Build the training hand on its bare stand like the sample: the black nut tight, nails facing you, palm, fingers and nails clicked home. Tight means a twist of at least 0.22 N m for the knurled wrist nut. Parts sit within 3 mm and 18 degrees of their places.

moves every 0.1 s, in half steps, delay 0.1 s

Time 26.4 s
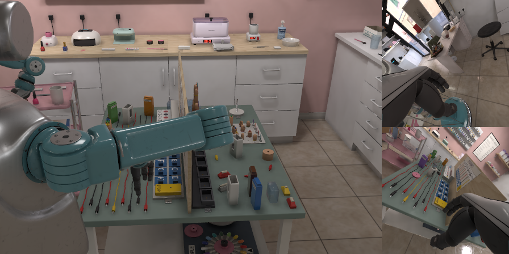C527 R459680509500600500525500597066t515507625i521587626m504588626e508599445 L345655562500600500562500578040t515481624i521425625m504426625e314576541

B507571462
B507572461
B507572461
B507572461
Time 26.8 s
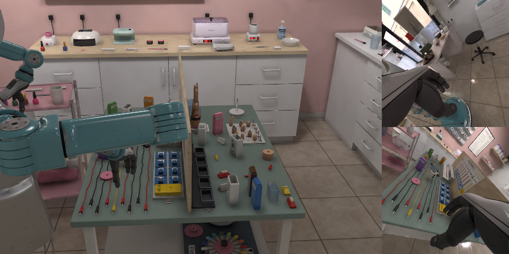C527 R443680520500600500536500593066t515507625i521587626m504588626e484599450 L336655586500600500571500570040t515481624i521425625m504426625e303576568

B507571462
B507569462
B507567463
B506565465
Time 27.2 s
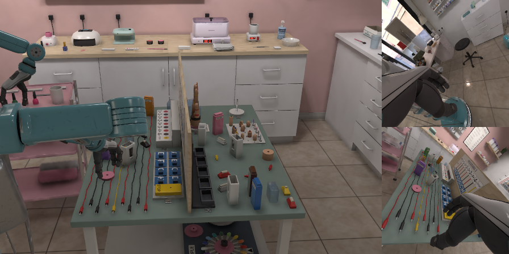C527 R429680532500600500547500588066t515507625i521587626m504588626e461599458 L330655611500600500579500561040t515481624i521425625m504426625e295576597

B505562467
B505558468
B505554470
B505550473
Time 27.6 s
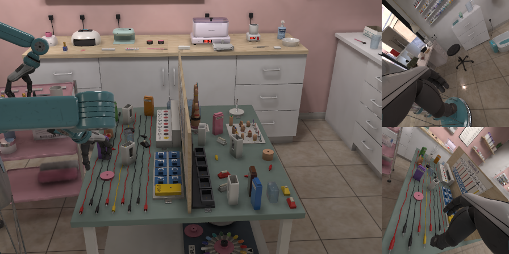C527 R416680545500600500556500583066t515507625i521587626m504588626e438599469 L327655634500600500585500552040t515481624i521425625m504426625e290576628

B504546475
B503541478
B503535481
B503530484
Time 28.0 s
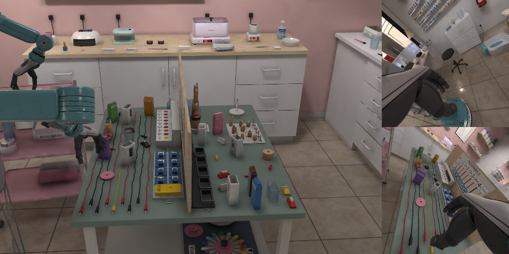C527 R410680554500600500561500579066t515507625i521587626m504588626e428599475 L326655648500600500588500547040t515481624i521425625m504426625e290576642

B502524487
B501518490
B500512494
B500506497
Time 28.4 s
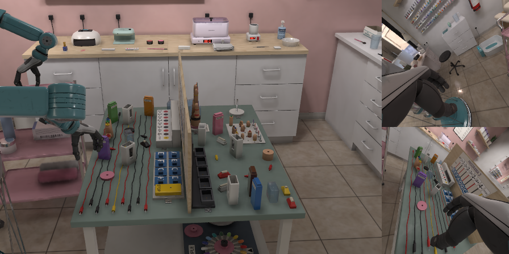C527 R407680558500600500564500577066t515507625i521587626m504588626e421599480 L326655656500600500590500543040t515481624i521425625m504426625e290576652

B503504496
B510510490
B519520481
B527530473
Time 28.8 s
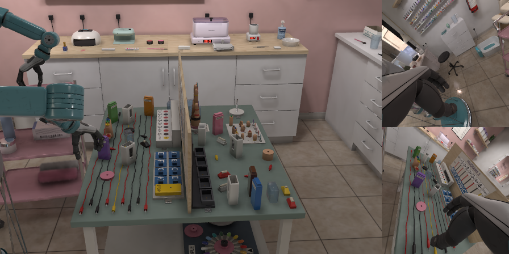C527 R408680560500600500566500575066t515507625i521587626m504588626e420599482 L330654659500600500591500541040t515481624i521425625m504426625e292576656

B533537466
B538542461
B542545458
B543545458
